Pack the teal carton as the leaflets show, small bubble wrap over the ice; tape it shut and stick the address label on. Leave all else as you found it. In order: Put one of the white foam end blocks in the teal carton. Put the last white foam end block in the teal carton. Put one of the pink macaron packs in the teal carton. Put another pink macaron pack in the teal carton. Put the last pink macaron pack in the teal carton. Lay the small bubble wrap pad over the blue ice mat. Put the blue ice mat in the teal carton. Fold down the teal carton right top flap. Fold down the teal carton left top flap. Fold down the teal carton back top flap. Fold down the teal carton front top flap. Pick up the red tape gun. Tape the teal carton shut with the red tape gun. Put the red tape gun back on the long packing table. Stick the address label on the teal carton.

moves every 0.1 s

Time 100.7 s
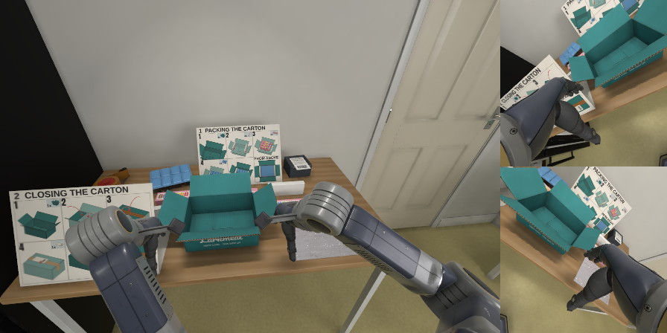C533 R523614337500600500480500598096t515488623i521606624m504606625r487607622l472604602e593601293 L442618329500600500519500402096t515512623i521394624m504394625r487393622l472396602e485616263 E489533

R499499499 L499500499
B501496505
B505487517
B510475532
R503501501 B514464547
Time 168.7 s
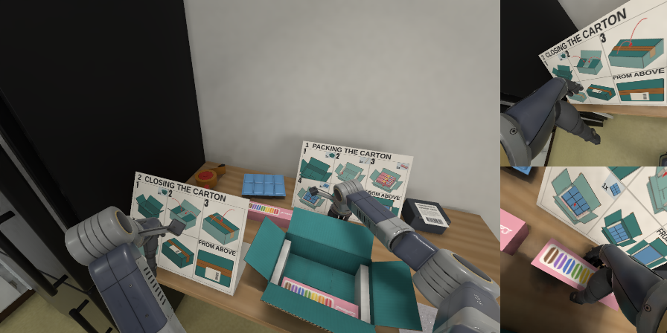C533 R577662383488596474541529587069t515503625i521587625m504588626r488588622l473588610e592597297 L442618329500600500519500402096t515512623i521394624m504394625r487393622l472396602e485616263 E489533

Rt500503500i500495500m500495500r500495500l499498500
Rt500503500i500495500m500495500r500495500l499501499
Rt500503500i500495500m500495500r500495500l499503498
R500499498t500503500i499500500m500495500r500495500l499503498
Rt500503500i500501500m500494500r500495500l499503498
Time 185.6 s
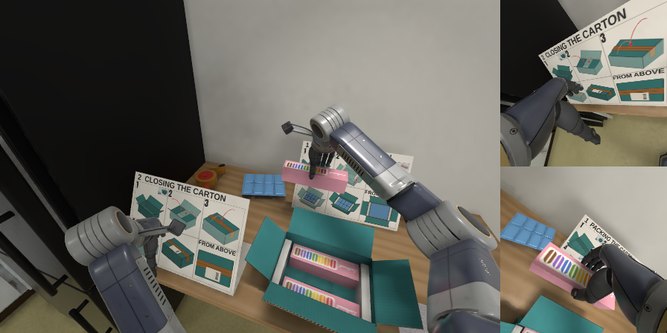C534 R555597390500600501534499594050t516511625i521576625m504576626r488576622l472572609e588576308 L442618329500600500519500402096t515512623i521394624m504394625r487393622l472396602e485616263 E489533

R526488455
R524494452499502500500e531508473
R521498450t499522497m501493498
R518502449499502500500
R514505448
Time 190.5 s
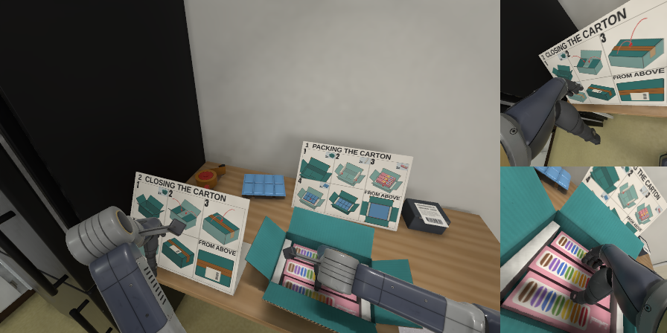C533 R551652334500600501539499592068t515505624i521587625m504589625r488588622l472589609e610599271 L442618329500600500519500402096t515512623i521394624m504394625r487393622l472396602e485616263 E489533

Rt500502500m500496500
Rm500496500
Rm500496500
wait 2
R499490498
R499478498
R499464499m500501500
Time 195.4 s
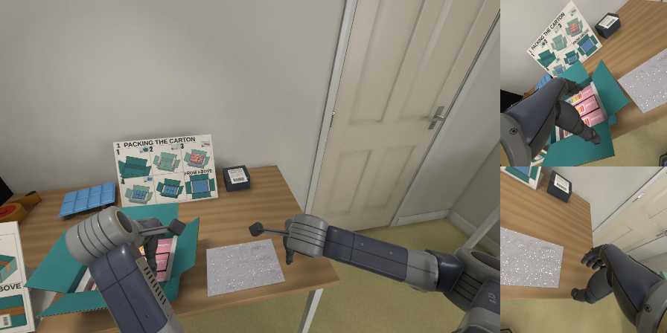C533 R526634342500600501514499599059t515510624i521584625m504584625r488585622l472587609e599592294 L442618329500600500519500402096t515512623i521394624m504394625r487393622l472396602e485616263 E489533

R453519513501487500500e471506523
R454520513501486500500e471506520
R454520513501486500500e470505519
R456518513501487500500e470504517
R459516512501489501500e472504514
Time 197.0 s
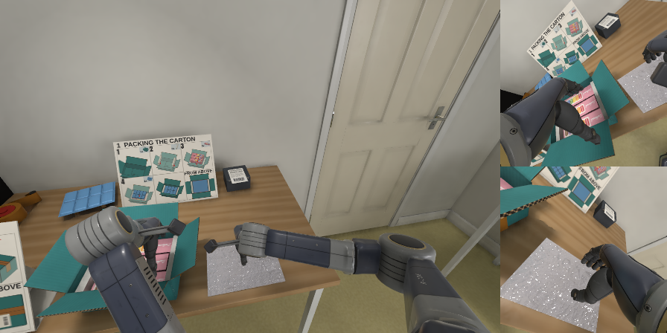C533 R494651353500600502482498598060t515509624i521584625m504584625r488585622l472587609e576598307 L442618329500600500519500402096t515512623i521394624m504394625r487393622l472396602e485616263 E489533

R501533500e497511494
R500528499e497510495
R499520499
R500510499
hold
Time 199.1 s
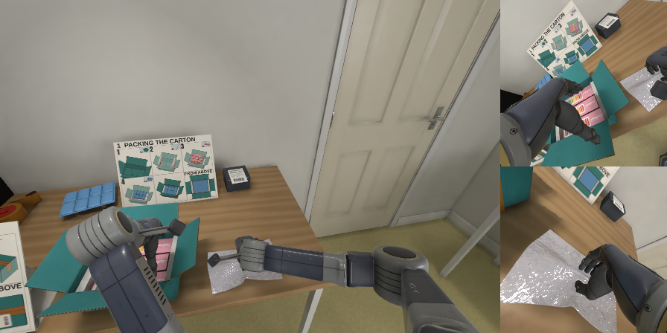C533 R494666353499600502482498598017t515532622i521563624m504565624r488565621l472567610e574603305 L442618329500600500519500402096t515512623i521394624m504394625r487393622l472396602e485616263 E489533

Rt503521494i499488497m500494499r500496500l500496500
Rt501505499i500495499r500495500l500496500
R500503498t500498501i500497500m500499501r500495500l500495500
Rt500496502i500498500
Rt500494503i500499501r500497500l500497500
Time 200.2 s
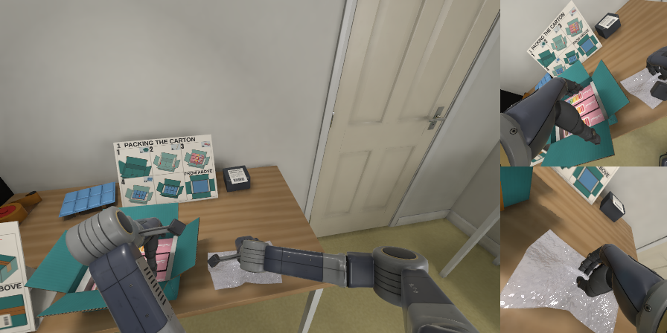C533 R494666353499600503482497598006t516537622i521558624m504559624r488556622l472558610e574603305 L442618329500600500519500402096t515512623i521394624m504394625r487393622l472396602e485616263 E489533

Rr500499500
Ri500491497m500496499l500499500
Rt501513495i499490497r500498500l500498500
Rm500495499r500498500
hold
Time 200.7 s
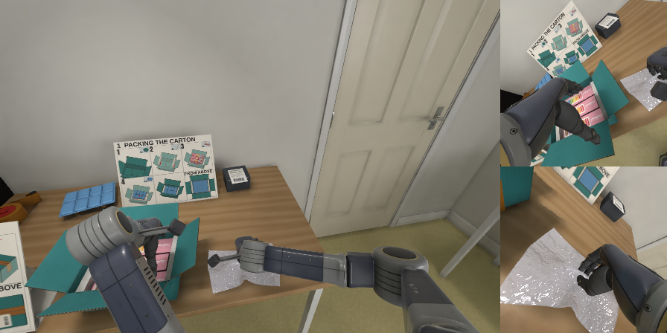C533 R494666353499600503482497598003t515539622i520557625m504557624r488554622l472556610e574603305 L442618329500600500519500402096t515512623i521394624m504394625r487393622l472396602e485616263 E489533

Rt502514495i500489496r500498500l500499500
Rm501495498l500498500
hold
R500499499
R500490499
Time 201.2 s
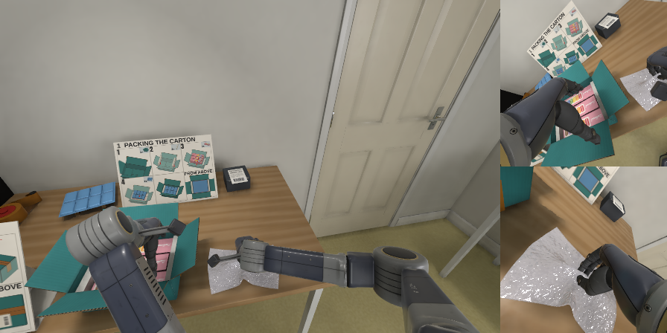C533 R494666353499600503482497598002t516539622i521557625m504556624r488552622l472554610e574603305 L442618329500600500519500402096t515512623i521394624m504394625r487393622l472396602e485616263 E489533

R500478500
R500465500i499488496r500499500e504484508
R499458499e503480510
R499457498t501515494e502480509
R499462498l500499500e501482508
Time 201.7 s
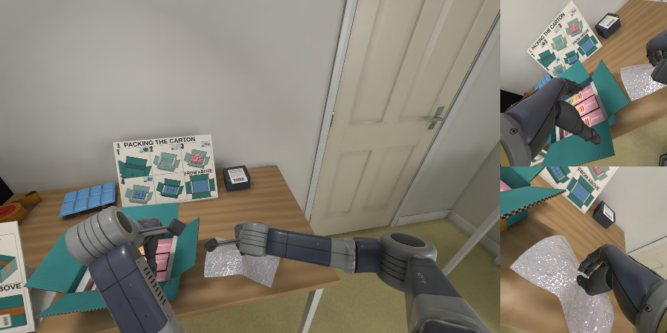C533 R494648353499600503482497598002t516539622i521556625m504556624r488551622l472554610e576595308 L442618329500600500519500402096t515512623i521394624m504394625r487393622l472396602e485616263 E489533

R499471499m500495499
R499482499
R500492499i499488496m500495498
Rr500499500
R500499500m500495498
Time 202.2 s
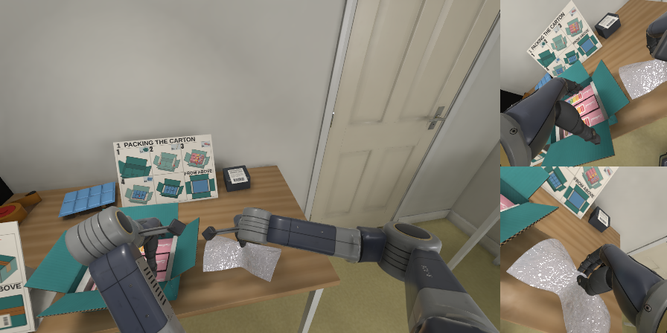C533 R494640353500600502482497598002t516539622i521556625m504555625r488551622l472553610e577591310 L442618329500600500519500402096t515512623i521394624m504394625r487393622l472396602e485616263 E489533

Rt502516494i499488495l500499500
R499499499
Ri499487495m501495498r500499500
Rt502516494
hold
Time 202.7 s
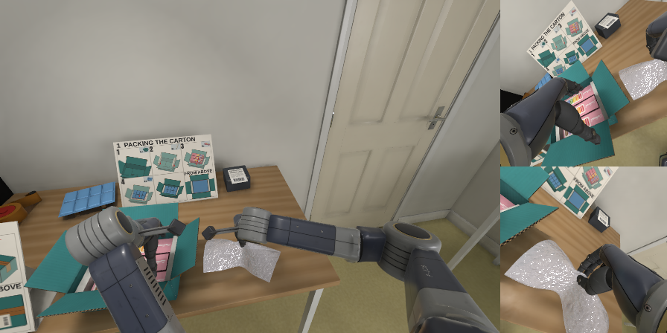C533 R494640353499600503482497598001t516539622i521556626m504555625r488550622l472552610e577591310 L442618329500600500519500402096t515512623i521394624m504394625r487393622l472396602e485616263 E489533

Rt502517494
Rm500494497
Rl500499500
Ri499486495r500499500
hold
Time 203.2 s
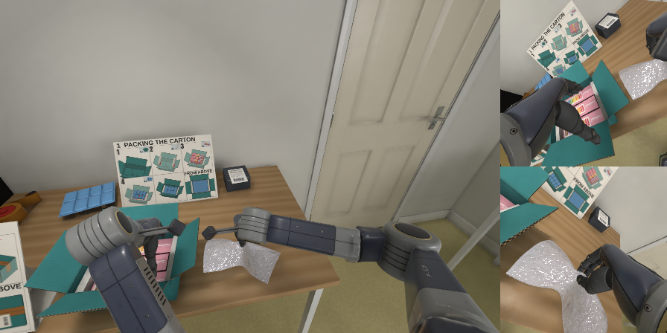C533 R494640353499600503482497598001t516540623i522556626m504555625r488549622l472551610e577591310 L442618329500600500519500402096t515512623i521394624m504394625r487393622l472396602e485616263 E489533

hold
Rt501517493m501494498
hold
Rt501518493i498486495l500499500
Rm500494497
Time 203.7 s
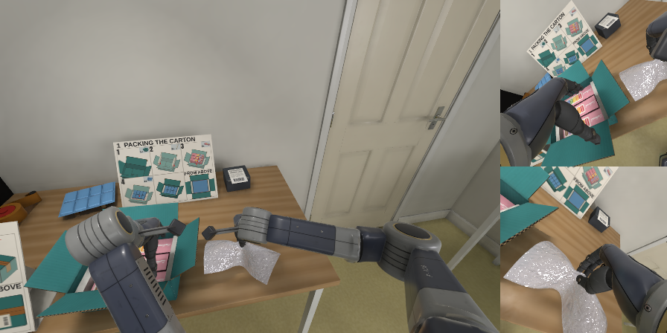C533 R494640353499600503482497598001t516539623i522556626m504554625r488548622l472551610e577591310 L442618329500600500519500402096t515512623i521394624m504394625r487393622l472396602e485616263 E489533

Ri498485494r500499500
Rm500493497
hold
hold
Rt501519492l500499500
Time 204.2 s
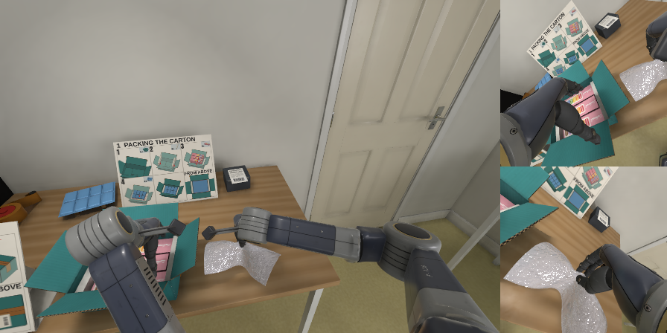C533 R494640353499600503482497598000t516539623i523555626m503553625r488548622l472550610e577591310 L442618329500600500519500402096t515512623i521394624m504394625r487393622l472396602e485616263 E489533

R501499499500499500500 L500500499500501500500t500496501i500504501m500504500r500504500l500503502
R508493499502498500500 L498504501499504500500t500489501i500512501m500512500r500512500l500509505
R517486499504497501500 L495508504497507499500t500489501i500514501m500512500r500512500
R527479499505495502500 L492512507496512498500t500487500i500511500m500512500r500512500l501509504
R534474498506494503500e540490479 L491516509496516497500t500488500i500511500m500512500r500512500l501510503
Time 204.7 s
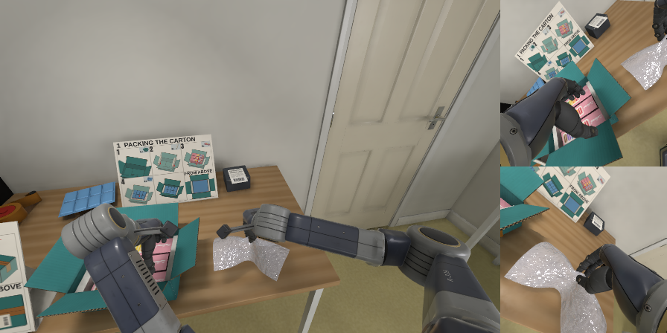C533 R503633353497600509476491597000t517539623i523556626m503553625r488548622l472549610e585590306 L439622331501600495505495400072t515497624i521411626m504409625r488409622l472407608e483616266 E489533

R537471498507493503500e543487474 L490518510496517496500t500488500i500511500m500512500r500512500l500510502
R538470498507493503500e542488469 L490517510497517496500t500488500i500511500m500512500r500512500l500512501
R539470498507493503500e540489464 L489516510499517495500t500494500i500501500m500501500r500505500l500505500
R539470499507493503500e537487461 L488516510501517494500t501481497i500508499m500504499r500504500l500505500
R539470499507493503500e533485459 L488516509503517493500t500498500i500503500m500503500r500502500l500502500
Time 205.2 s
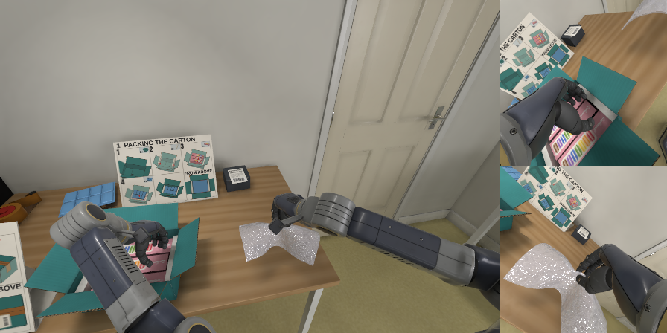C533 R524617353490597521465476590000t517540623i523556626m503553625r488548622l472549610e608583288 L434632338508599490472493404040t516477623i521424625m504421625r488422622l472420609e473613275 E489533

R538470499507493503500i497485494 L488514508504517493500t501489498i500509499m500507499
R539470498507493503500 L488513508506516493500t499506501i500499500m500502500
R538470498507493503500 L488512508508515493500
R536472499507493503500 L488511507509513492500t499507501
R533474499506494502500t501518493e511487466 L489512506510512492500
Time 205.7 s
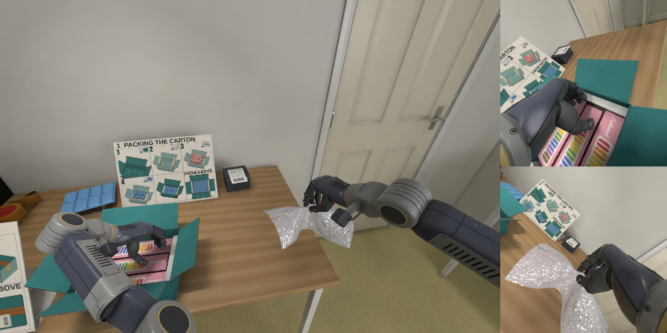C533 R544601354481593533455462581000t517540623i522556627m503553625r488548622l472549610e620576264 L429639343520598499446510417043t515482624i521424625m504424625r488423622l472421609e461612281 E489533

R525480499505495502500e506492476 L499519505508509495500
R516486499504497501500 L510526504504505497500
R508493499t501518493r500499500 L518522503e510506492
R503498499500499500500 L521513503501500500500
R500500499 L523505503
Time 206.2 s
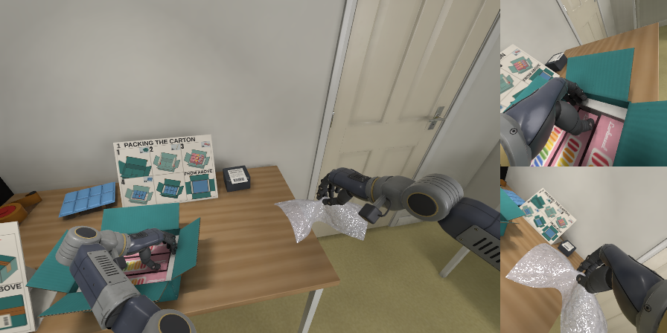C533 R551596354479591536453458578000t517540623i522557627m503553625r488547622l472549610e622574256 L436648346524597503441517421042t515482624i520426625m504424625r488423622l472421609e462615279 E489533

Ri498483494 L524501503
L525501504i501497500
Rm501493497 L526501504
Rt501519492 L526501503i501496501
L525500503e515499494
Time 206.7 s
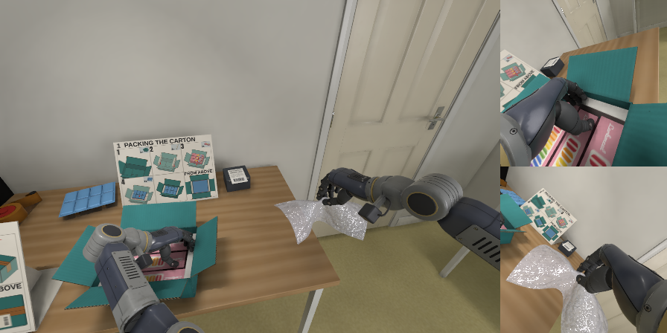C533 R550596354479591535452459578000t517540624i522556627m503553626r488547622l472549610e622574256 L449649348524597503441517421043t515483624i521424625m504424625r488423622l472421609e469616274 E489533

L525499504i501497501
L525499504
L524499504
L524500503
L525500503
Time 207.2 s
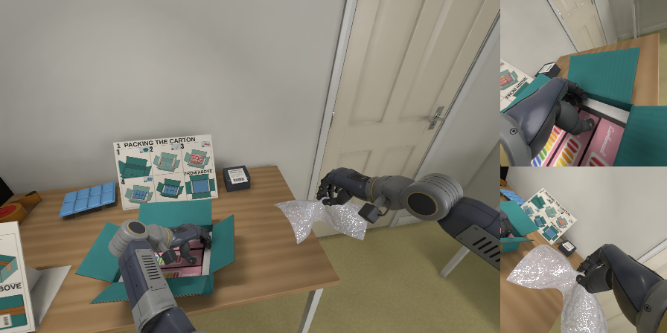C533 R550596354479591536452459578000t517540624i522556627m503553626r488547622l472549610e622574256 L462649351524597503441517421044t515483624i521424626m504424625r488423622l472421609e476616271 E489533

L525500504
L525500504i500497499e511497496
L525500504e512496496
L525500503
L524500503
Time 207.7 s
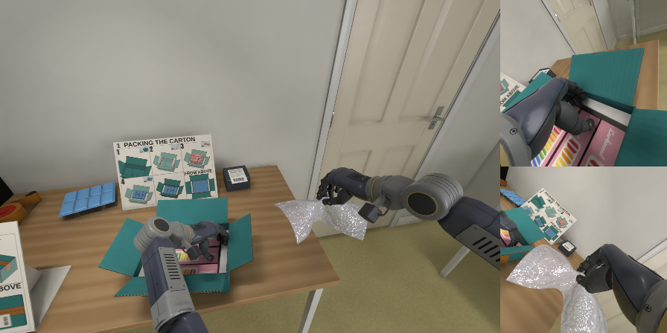C533 R550596354478591535452459578000t517540624i522556627m503553626r488547622l472549610e622574256 L476648353524597503441517421044t515483624i521423625m504424625r488423622l472421609e482615268 E489533

L524500504
L524500504
L525500503i501498501
L524499503
L523499503i501499501e508494498
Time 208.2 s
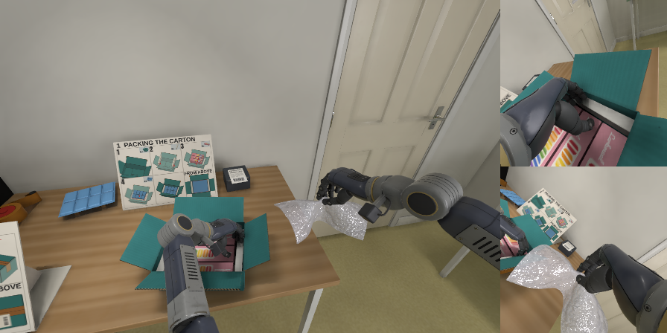C533 R550596354479591535452459578000t517540624i522556627m503553626r488547622l472549610e622574256 L488648355524597503441517421044t515483624i521423626m504424625r488423622l472421609e485614265 E489533

L520500503
L511500501
L503500499
L500500499
hold
L499499499
L492495498i500499499
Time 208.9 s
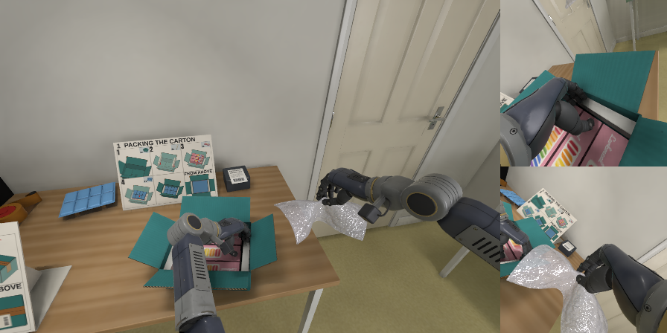C533 R550596354479591536452459578000t517540624i522556627m503553626r488547622l472549610e622574256 L493649356524597503441517421044t515483624i521423626m504424625r488423622l472421609e487613264 E489533

L486488497
L486474497
L489461498i500501500
L492457498e505483514
L494460498e505482514
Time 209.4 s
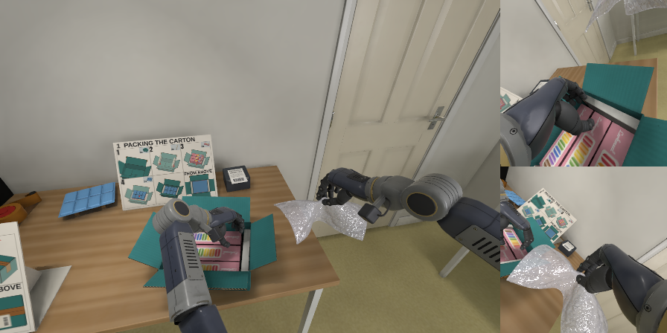C533 R550596354478591536452458578000t517540624i522556627m503553626r488547622l472549610e622574256 L487634355524597504441517421044t515483624i521423625m504424625r488423622l472421609e488609268 E489533

L495468499e503486511
L496478499
L497489498
hold
L499499499
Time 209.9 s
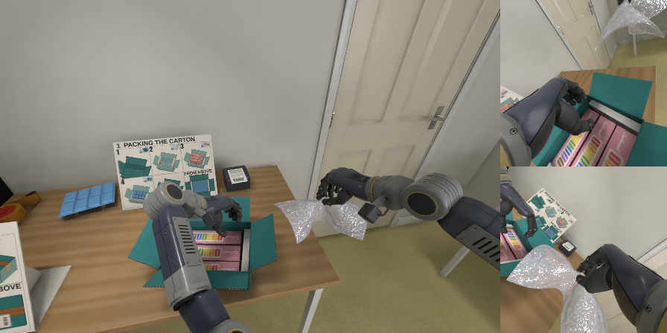C533 R550596354478591535452458578000t517540624i522556627m503553626r488547622l472549610e622574256 L486623355524597503441517421044t515483624i521424625m504424625r488423622l472421609e489605272 E489533

hold
hold
hold
L499500498
L499499497
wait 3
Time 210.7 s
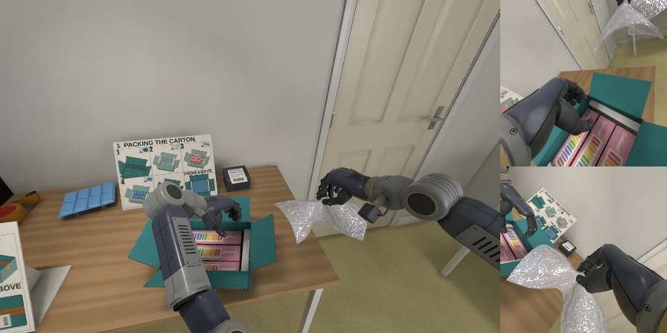C533 R550596354478591535452458578000t517540624i522556627m503553626r488547622l472549610e622574256 L486623355524597503441517421044t515483624i521424625m504424625r488423622l472421609e489605272 E489533

B502502500
B507506500
B514513499
B522520499
L496501501 B529526499
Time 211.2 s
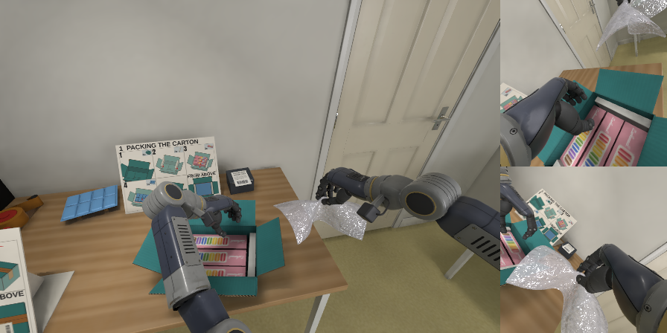C533 R549596354478591536453458578000t517540624i522556627m503553626r488547622l472549610e622574256 L485623355524597503441517421044t515483624i521424625m504424625r488423622l472421609e489605271 E489533

B535531499
B540536499
B544540499
B547542499
B549544499
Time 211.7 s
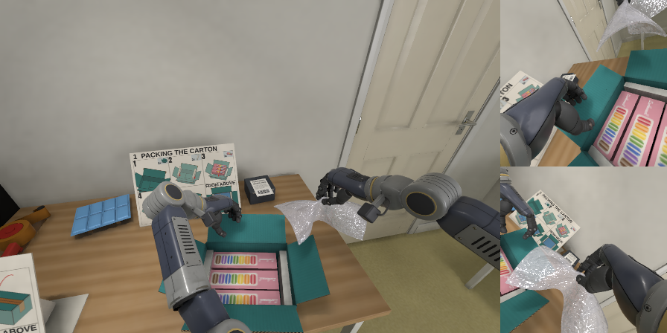C533 R550596354478591536452458578000t517540624i522556627m503553626r488547622l472549610e622574256 L485623355524597503441517421044t515483624i521424625m504424625r488423622l472421609e488605272 E489533

B551545498
B550545498
B549544499
B546542499
B542538499
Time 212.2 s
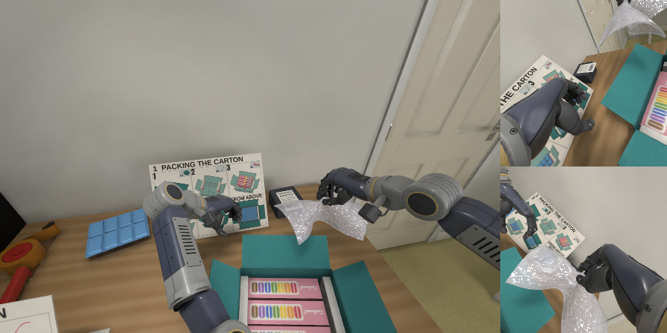C534 R550596354479591535452459578000t517540624i522556627m503553626r488547622l472549610e625574253 L486624355524597503441517421044t515483624i521424625m504424625r488423622l472421609e492605269 E489533

B537533499
B532528499
B525523499
B518517499
B511510500
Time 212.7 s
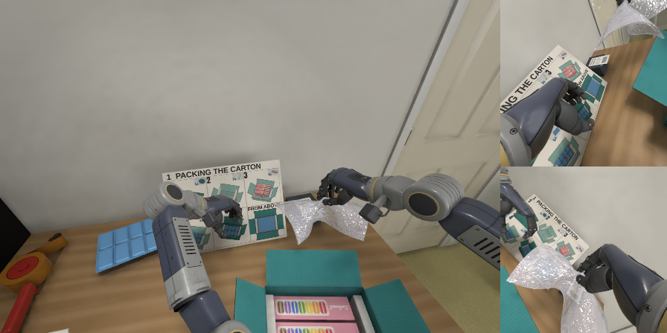C534 R551596353479591535452459578000t517540624i522556627m503553626r488547622l472549610e624574254 L486624354524597503441517421044t515483624i521424625m504424625r488423622l472421609e490605270 E489533

hold
hold
hold
hold
hold
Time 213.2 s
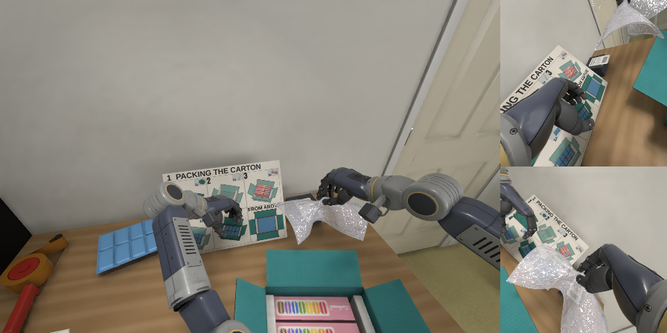C533 R550596354478591536453458578000t517540624i522556627m503553626r488547622l472549610e622574256 L485623355524597503441517421044t515483624i521424625m504424625r488423622l472421609e488605272 E489533

hold
hold
hold
R500499498 L496488502502497501500
L490476507503493501500
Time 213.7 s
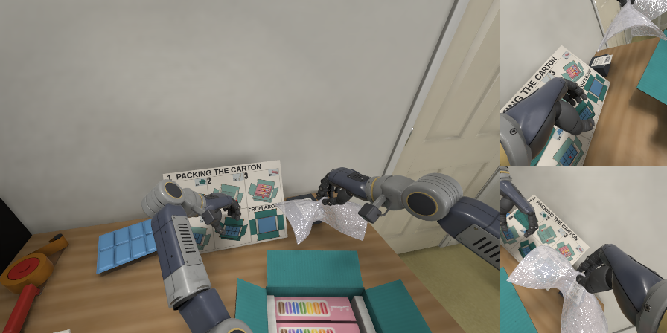C533 R550596354478591536452458578000t517540624i522556627m503553626r488547622l472549610e622574256 L484620356523597506443518420044t515483624i521424625m504424625r488423622l472421609e489604272 E489533

L485465511504488502500
L482458513506485503500
L480458513507484503500e505484507
L479462511507484503500
L479469509507483503500
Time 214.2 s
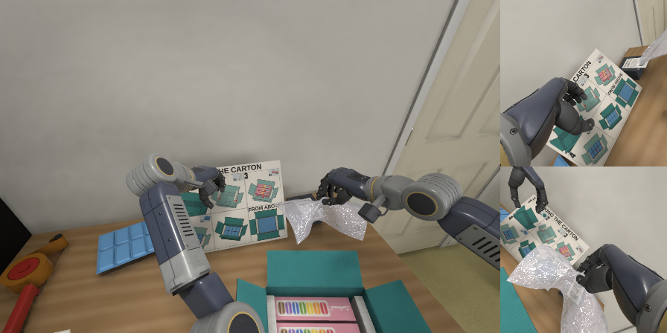C533 R550596354478591535452458578000t517540624i522556627m503553626r488547622l472549610e622574256 L474600364514597522467525409044t515483624i521424625m504424625r488423622l472421609e490597276 E489533

L478476507508483503500
L478484503508483503500
L477490501507483504500
L477495499507483504500
L477498498507483503500e503511488
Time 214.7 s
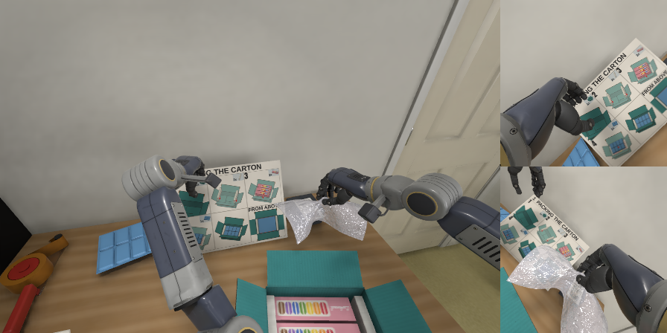C533 R550596354478591535452459578000t517540624i522556627m503553626r488547622l472549610e622574256 L463593366500593536492536407044t515483624i521424625m504424625r488423622l472421609e491600273 E489533

L477500498507483503500e503511488
L477501498507483503500e501513488
L477501498507483504500e500513489
L477500498507483504500e500511490
L477500498507483503500e500509491
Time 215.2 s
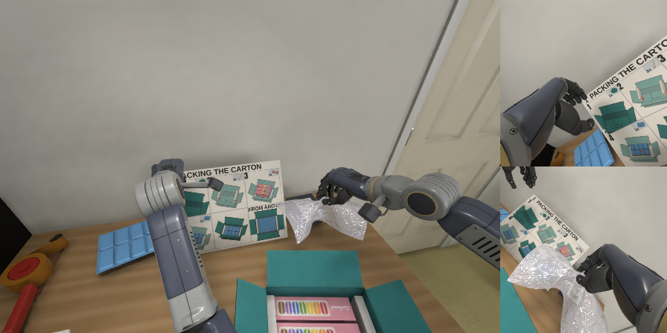C533 R550596354478591535452459578000t517540624i522556627m503553626r488547622l472549610e622574256 L449593366480587545521549415044t515483624i521424625m504424625r488423622l472421609e492606266 E489533

L477500499507483503500
L477501499507483504500
L478502498507483504500
L478506497507483503500
L478512496507483503500
